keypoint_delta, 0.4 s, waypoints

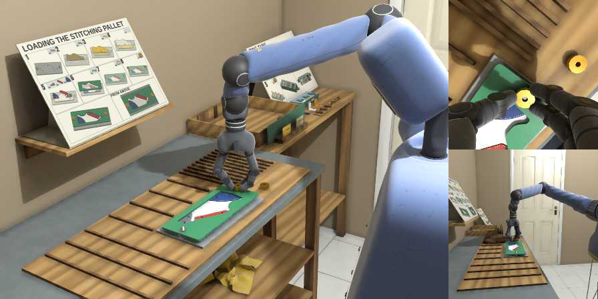R 13 769 1541, 0 100 -1, 100 0 0, 17, tips 0 -21 176, 15 18 177, -15 20 178. Base. Camera 826, -1 39 92, 100 3 0

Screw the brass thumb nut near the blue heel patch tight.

R500500502523500516481499483t500517493i500489496m500484494 B500500500
